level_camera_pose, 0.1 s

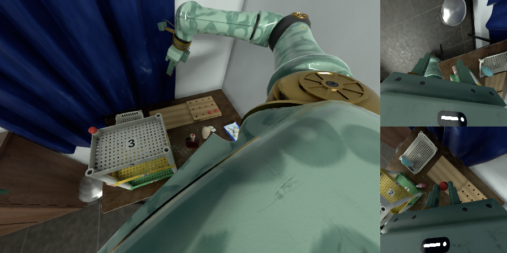R -87 335 523, -41 91 12, 29 0 96, 21. L -571 424 8, -4 100 8, 24 -7 97, 63. Base. Head -47 57. Camera 703, 0 84 55, 100 0 0
R478584381459591512529500596021 L357606252496600508524493597063 B500500500 E500500

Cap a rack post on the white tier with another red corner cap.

R470578373458591499499500600000
